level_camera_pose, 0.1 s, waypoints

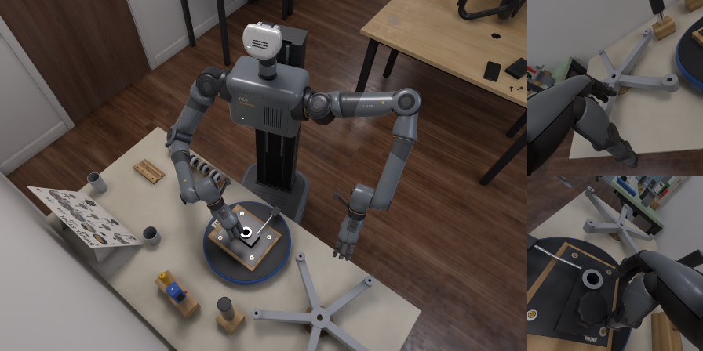R -137 1340 609, 1 100 1, 64 0 -77, 58, tips 11 9 123, 27 84 125, 6 84 124, -16 84 121. L 288 1315 535, 0 100 1, 33 -1 94, 96, tips 17 13 122, 29 -106 123, 6 -107 125, -18 -107 121. Base. Camera 1516, -1 84 54, 100 1 0
R466835402501600501564500423058t500500500i500500500m500500500r500500500 L572829384500600501533499594096t500500500i500500500m500500500r500500500 B500500500

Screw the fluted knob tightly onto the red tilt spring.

R464835406501600501563500423066t503493499 L572829384500600500533500594096
